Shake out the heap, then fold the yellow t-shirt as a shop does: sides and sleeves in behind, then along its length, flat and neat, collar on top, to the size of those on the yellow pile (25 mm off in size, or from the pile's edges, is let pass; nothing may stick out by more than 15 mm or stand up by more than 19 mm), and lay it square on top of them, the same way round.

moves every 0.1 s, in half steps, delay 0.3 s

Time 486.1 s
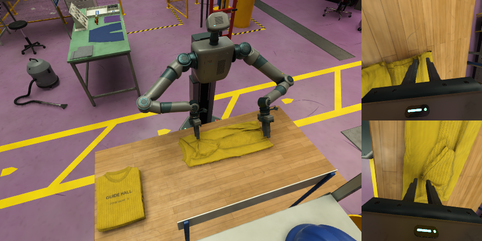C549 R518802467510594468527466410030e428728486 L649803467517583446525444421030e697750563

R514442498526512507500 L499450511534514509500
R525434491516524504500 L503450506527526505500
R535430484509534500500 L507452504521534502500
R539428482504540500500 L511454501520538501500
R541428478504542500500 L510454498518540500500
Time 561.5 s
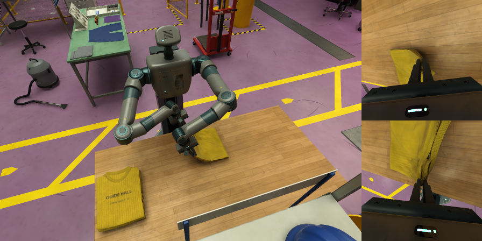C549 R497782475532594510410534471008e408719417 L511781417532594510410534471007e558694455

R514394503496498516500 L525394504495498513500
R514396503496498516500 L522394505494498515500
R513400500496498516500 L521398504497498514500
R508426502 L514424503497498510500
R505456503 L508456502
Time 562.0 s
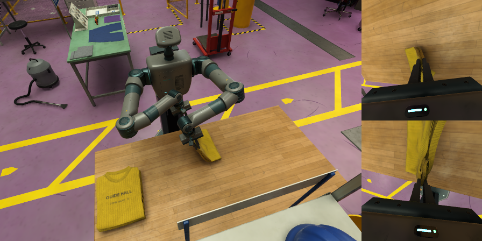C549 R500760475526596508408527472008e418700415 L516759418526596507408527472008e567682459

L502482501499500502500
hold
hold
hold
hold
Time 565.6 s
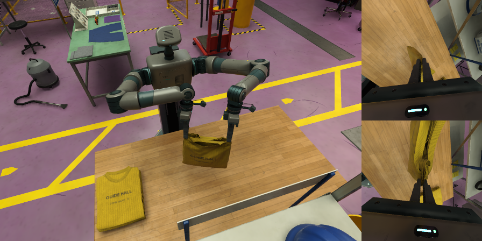C549 R498718407497595469488469406008e415661423 L555716399496595469488469406007e605665490

R520494405481468497500 L514492469483466498500
R520492405481466497500e492518494 L514492469481468497500
R521492407481468497500 L513492471483470498500
R517492419483472498500 L512492477485474499500
R515494436488478498500 L509494482488478498500e489492492
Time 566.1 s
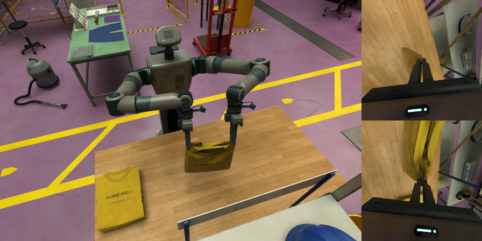C549 R501717388505591460508460409008e413664421 L559715394504591459509459409007e605665490

R510496460491486500500 L506496489
hold
hold
hold
R498496504498500499500
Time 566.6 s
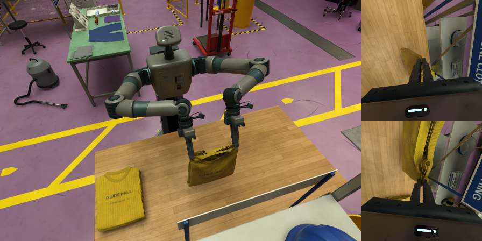C549 R505717373513587453523451416008e412667421 L562714389513587452523450416007e604663490

hold
hold
hold
hold
L496496503
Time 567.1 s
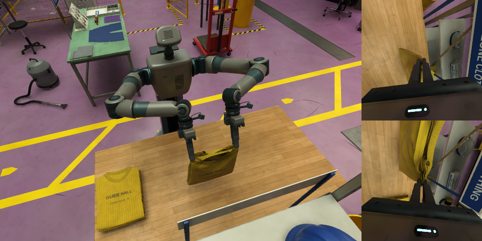C549 R505716372514587452524450417008e412667421 L562714388514587452524450417007e603663489

R496496503
L495496502
hold
hold
hold
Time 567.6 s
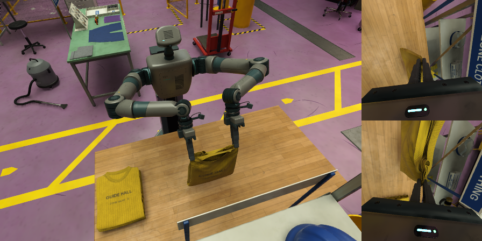C549 R505716372514587452524450417008e412667421 L562714388514587452524450417007e603663489

hold
hold
hold
hold
B500498500
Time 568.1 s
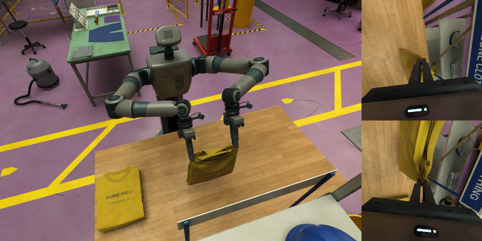C549 R505716372514587452524450417008e412667421 L562714388514587452524450417007e603663489

B499493500
B498485500
B497476500
L490496502 B496468500
B495461500
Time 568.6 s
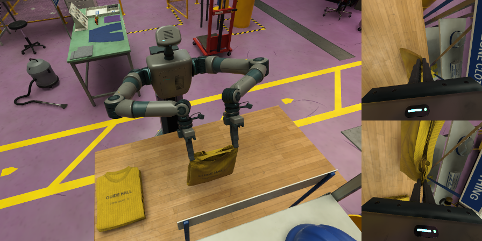C549 R505716372514587452524450417008e411667420 L561714388513587452524450417007e602663489

B494455500
L498498504500498500500 B493449500
B493444501
B492439501
B492435500
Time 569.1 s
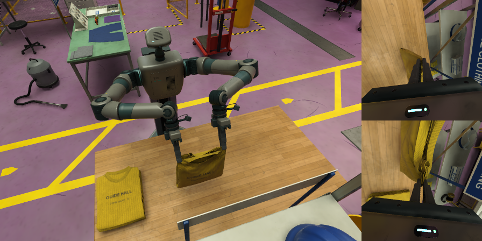C549 R487716369514587452524450417008e394667417 L543714385513587452524450417007e585663486

B491431500
B491428500
L497496501 B491427500
B491426500
B490426500
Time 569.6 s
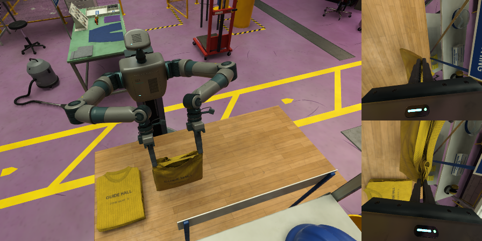C549 R455716363514587452524450417008e362667412 L512714380514587452524450417007e553663481

B490427500
B491429500
B491431500
B491434500
B492439500
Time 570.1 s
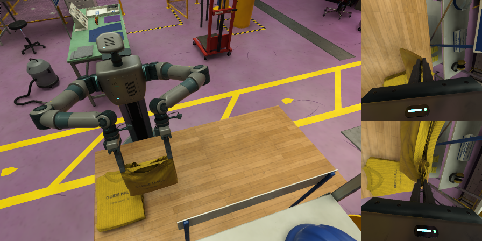C549 R417716357514587452524450417008e324667405 L474714373514587452525450417007e515663474

B493444501
B494449501
B494455500
B495462500
B496469500
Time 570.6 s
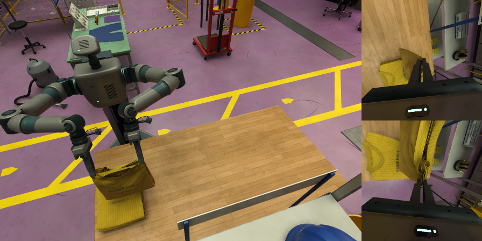C549 R386716351514587452524450417008e291667399 L443714368514587452524450417007e482663468

B497477500
B498485500
B499492500
hold
hold
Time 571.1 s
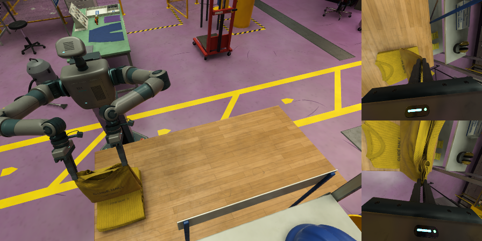C549 R364716348515587452524450417008e272667396 L421714364514587452524450417007e463663465

hold
hold
hold
hold
hold
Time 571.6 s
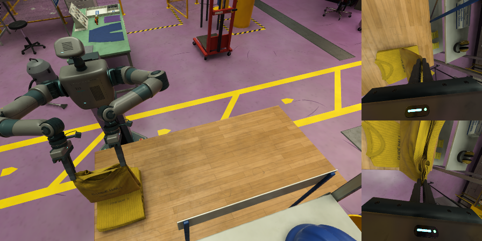C549 R363716347514587452524450417008e270667396 L420714364514587452525450417007e461663465

hold
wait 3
Re506510501 Le496510495
Re508514502 Le493514496
R499496502e507518504 Le490518497
R499494502e509520505 L499494502e490522497
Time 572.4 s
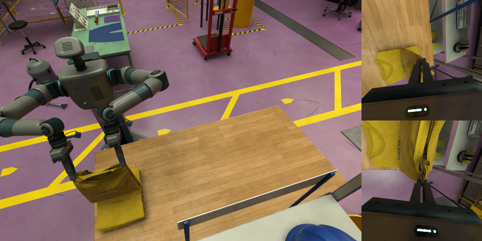C549 R363716347514587452524450417008e270667396 L420714364514587452525450417007e461663465

Re511522506 Le488524496
Re510526507 Le488528498
Re511528508 Le486530497
Re511530508 Le484532496
Re513530509 Le484532496
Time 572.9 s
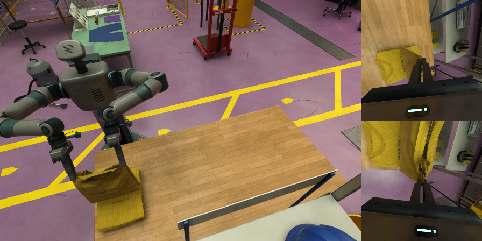C549 R363716347514587452524450417008e271670397 L420714364514587452525450417007e460665465

Re513532509 Le484532496
Re513530509 Le484534496
Re513530509 Le482532495
Re515530510 Le481532497
Re515532510 Le481534497
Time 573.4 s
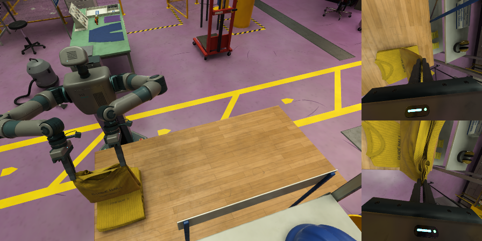C549 R363716347514587452524450417008e272675398 L420714364514587452525450417007e458671466

Re517532511 Le479534496
Re517534511 L498498504e479534496
Re519534512 Le478534495
R498498504e517532511 Le478534495
Re515528510 Le480530494
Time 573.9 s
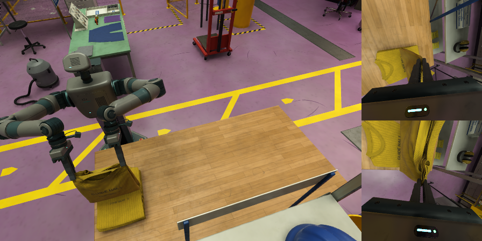C549 R363716347514587452524450417008e274680401 L420714364514587452525450417007e455677466

Re514522507 Le485524494
hold
Re510512503 Le492512494
L499500502
hold
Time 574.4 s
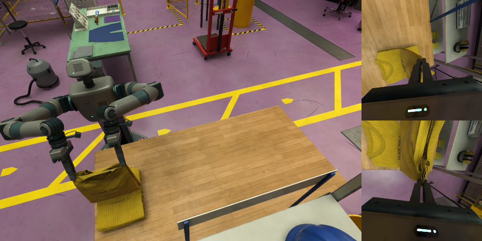C549 R363716347514587452524450417008e276685403 L420714364514587452525450417007e452682466

hold
hold
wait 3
R500500491 L501498494
R504500479498500499500 L505500482498500499500
R510502464 L510500464
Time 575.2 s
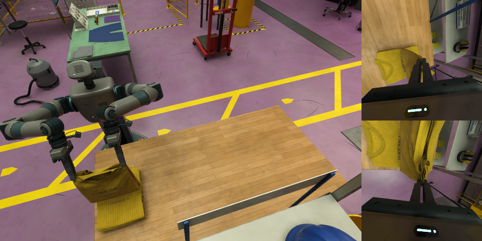C549 R363716348514587452524450417008e277686404 L420714364514587452525450417007e451683466

R514502451496500500500 L514502451496500498500
R516502443494500499500 L517502441495500497500
R518502439 L519502438
R519500438494500499500 L522500437494500499500
R519500438494500499500 L519500438494500499500
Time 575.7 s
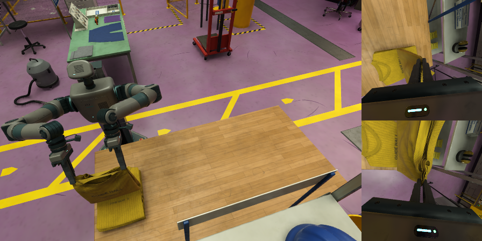C549 R365717342514586451524449417008e280687403 L422714358514586452524449417007e449684464

R519502438494502499500 L519502438492500498500
R519504438492502498500 L519502438
R517508437 L519506438493500496500
R516510439492500498500 L519510438
R516512439 L518512439495500497500
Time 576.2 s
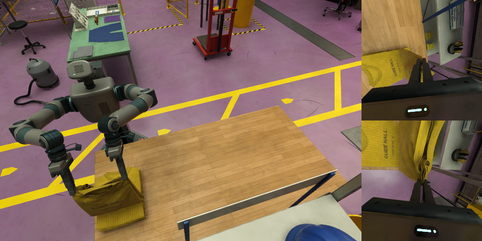C549 R369717329515585449524447419008e288689403 L426715346515585449524447419007e443687457

R518514439494500499500 L518514439495500497500
R517518441 L517518441494500499500
R517522446495500497500 L517522446
R514522456 L514522456
R509522466 L510522467
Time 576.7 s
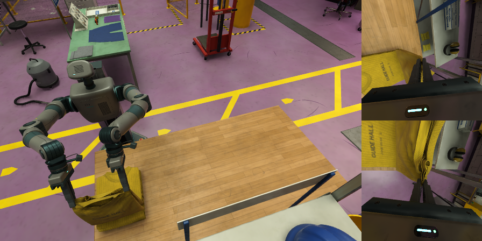C549 R372720318515583446523444420008e299693404 L429717334515583447523444420007e435690449

R503514481497500501500 L504512479
R499506493
R497500501 L500500500
hold
hold
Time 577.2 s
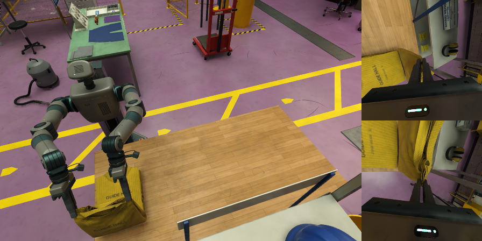C549 R375724309516582445522443421008e310697405 L432722325515582445523443421007e426695443

hold
hold
L497498505
R496498507
R495500509
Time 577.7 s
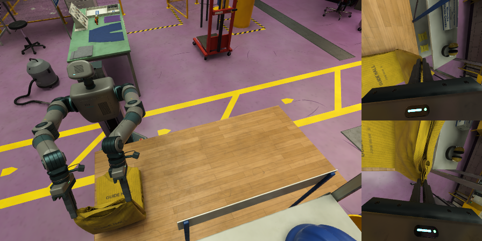C549 R376724308516582445523443421008e311697406 L433722324515582445523443421007e425695442

hold
hold
hold
hold
hold
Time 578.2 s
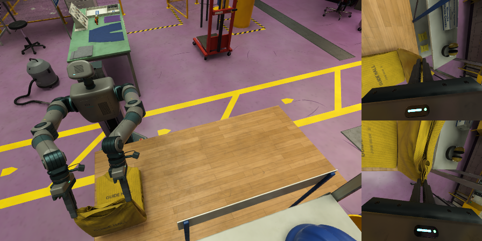C549 R375724308515582445523442421008e310697405 L432722324516582445523443421007e426695442

hold
hold
hold
hold
hold
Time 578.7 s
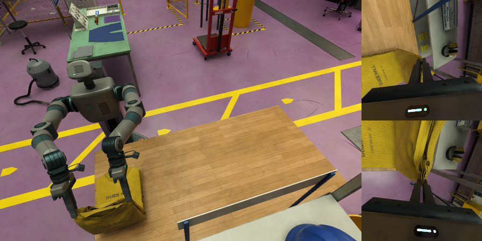C549 R375725308516582445523443421008e310697405 L432722324515582445523443421007e426695442

hold
hold
R496506507 L498506508
R494512511 L495514513
R491518522 L493520526498498499500
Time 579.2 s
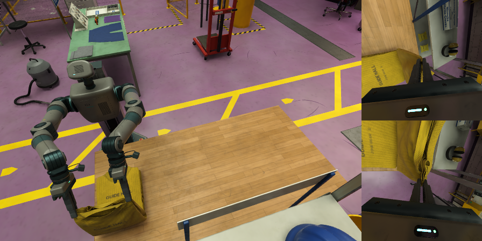C549 R375725308516582445523443421008e310697405 L432722324515582445523443421007e426695442

R488518536499500497500 L489520539496498498500
R486512549 L485512551
R481508558499498497500 L481506558496500498500
R480506560498498499500 L479506561
R480508560496498498500 L481510562497500501500
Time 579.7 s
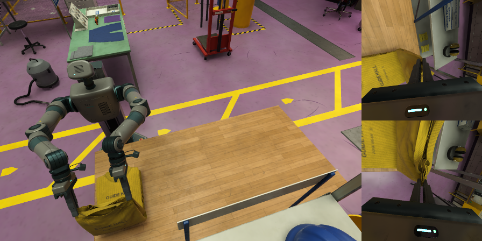C549 R375727310515582444522442422008e303698403 L432725327516582445523442422007e432696445

R481512558 L482512561496500500500
R481516558496500498500 L483516559
R484518557496500498500 L483518559496502500500e546498537
R482520556 L484520557496500498500e541500535
R483522554496500500500 L484522557496500498500e537502533
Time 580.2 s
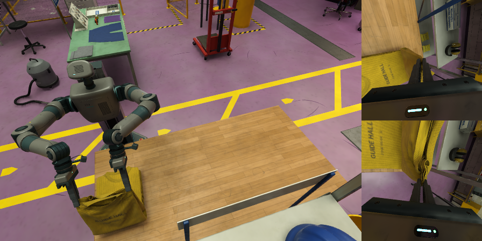C549 R372729321517580443522440423008e288697400 L429727338517580442522440423007e446694454

R484524553496500500500 L483524554496500498500e534506526
R484526553496500500500 L484528553496500500500
R485526551496500498500 L484528553
R484528553496500498500 L483530554496500500500
R485528551496500498500 L483528554
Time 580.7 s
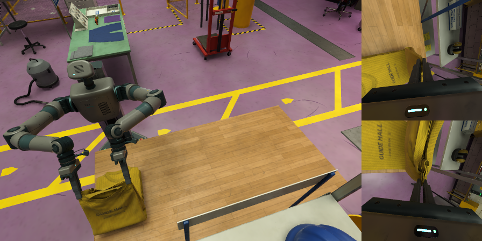C549 R369733331517578440522438425008e278697398 L426731348518578440522437425007e455694462

R485530551496500498500 L484530553496500498500
R484530548496500498500 L485530551496500498500
R485534546496500500500 L486534549496500498500
R485534546496500500500 L486536549496500500500
R485536546494500499500 L487536547496500500500e522514518
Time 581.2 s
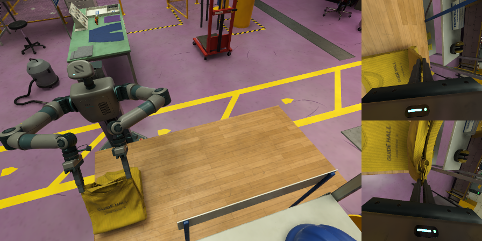C549 R366739341518576438521435427008e271699398 L423737358518576438521435427007e461696468

R487536547 L487536547494500499500e520512517
R488536545496500498500 L487536547
R486536544496500498500 L485538546496500498500
R487538543496500498500 L486540544496500498500
R487540543494500499500 L486542544496500498500
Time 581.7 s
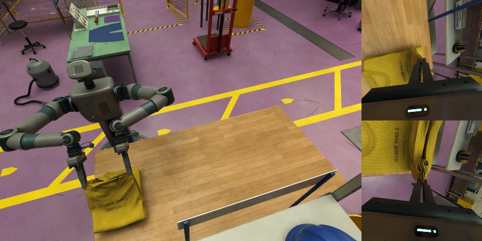C549 R363747350519574435520432429008e266701397 L420745368519573435521432430007e466698472

R488540541 L487542543496500498500
R488540541496500500500e495514497 L488540541496500500500e518536505
R489534535496500498500 L489536535496500500500e519550499
R491528527 L490528528e517558493
R493516517498500499500 L493518519498500499500e512550490
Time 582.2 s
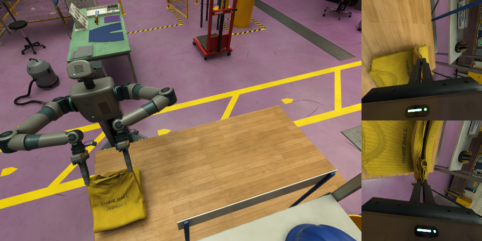C549 R361755358520572433520430431008e264704396 L418753376520571433520430431007e470701475

Le505528494
hold
hold
hold
hold
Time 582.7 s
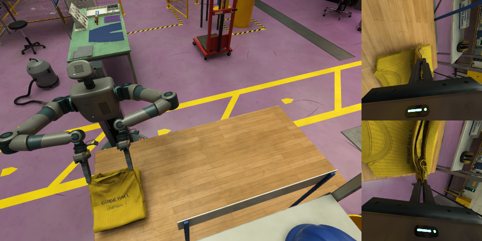C549 R360759362520571432519429432008e263705396 L416758380520570432520429432007e473710475

hold
hold
R500498500
L499496502498500499500
R500498500
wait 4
R497504505498500499500 L496506507e505522496
R496510512496500500500 L496512512498500499500e508542493
R493522519494500499500 L494524520496500498500e514568491
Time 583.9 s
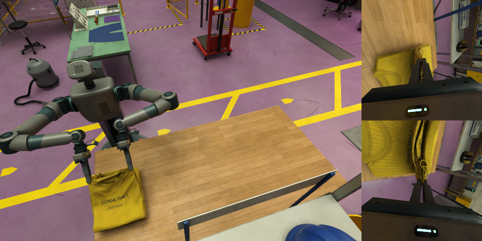C549 R360759362520571432519429432008e263705396 L416758380520570431519428433007e473710475

R492530525492500498500 L494532524494500499500e513590489
R490536528492500498500 L492538528492500498500e515598492
R491538531492500498500 L491540529492500498500e511602492
R491540531494500499500 L491542529492500498500e505598494
R491542529494500499500e508520493 L491544529e505592498
